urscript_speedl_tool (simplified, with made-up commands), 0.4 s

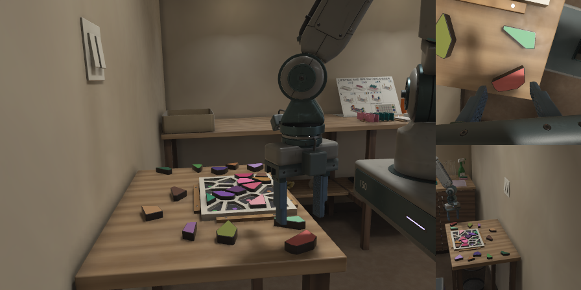R 132 225 517, 0 100 0, 94 0 34, 62. Base. Camera 288, -1 20 98, 100 3 0

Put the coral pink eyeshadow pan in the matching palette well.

speedl(in_tool([0.001, -0.001, 0.060, 0.00, -0.02, -0.01]), a=5)
rq_move(92)
set_base([0.000, 0.000, 0.000])
